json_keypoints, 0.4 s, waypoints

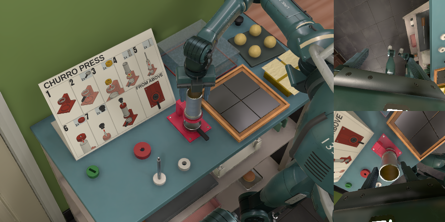R 355 -308 168, 0 -1 -100, -100 1 0, 62. L 386 228 263, 0 0 -100, 0 -100 0, 110. Base. Camera 497 507 1242, -4 -58 -81, -100 8 0
{"right": {"points": [355.4, -307.1, 288.4, 396.1, -308.4, 168.3, 313.9, -307.4, 168.5]}, "left": {"points": [386.4, 227.7, 383.4, 386.6, 162.7, 263.4, 386.4, 292.7, 263.5]}, "base": [0.0, 0.0, 0.000]}

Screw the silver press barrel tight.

{"right": {"points": [355.5, -307.2, 288.4, 382.1, -277.0, 168.1, 328.2, -338.9, 168.7]}}
